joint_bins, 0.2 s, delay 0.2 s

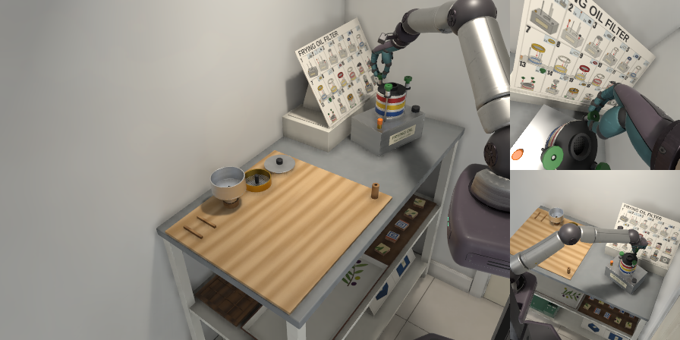R joints 63 59 1 50 23 40 -39, 452 -616 1112, 0 1 -100, 80 -60 0, 16, tips 12 31 124, 23 58 124, 8 65 125, -10 43 56, -22 42 51. Torso joints 835. Base. Camera 198 854 1769, 39 -71 -59, -90 -42 -8

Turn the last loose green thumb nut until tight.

129 128 128 128 128 128 128 2 128 129 128 128 128 128 128 127 128 128 128 128 128 128 128 128 128 128 128
